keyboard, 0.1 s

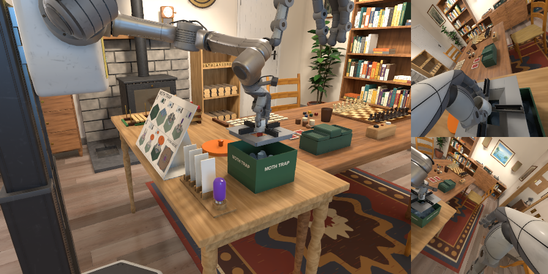R 162 -1 477, 0 100 0, 90 0 43, 104, tips 9 -10 133, 25 112 135, 7 113 135, -11 113 131. L 194 277 913, 0 100 1, -51 1 -86, 26, tips 15 -29 134, 26 -70 135, 7 -73 135, -11 -46 60. Base. Camera 487, -1 34 94, 100 2 0

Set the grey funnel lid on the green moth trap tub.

R> s1 L> d1 f8 s9 x15 thumb -1 0 0
